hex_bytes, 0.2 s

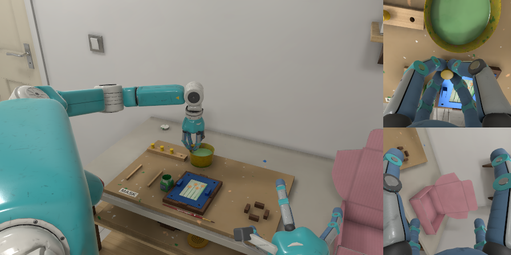R 178 410 417, 22 22 95, 91 -40 -12, 126, tips 0 -73 123, 72 0 123, 0 72 123, -72 0 123. L 12 651 1051, -1 100 1, 88 0 47, 7, tips 0 10 123, 10 0 123, 0 -11 123, -11 0 123. Base. Camera 771, 0 48 88, 100 -1 0

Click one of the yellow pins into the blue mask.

8008008008008008000008008008008008008008008008008008008005CB83E7F07FC8058B3FFF800800800800800800800800800800800800800800800
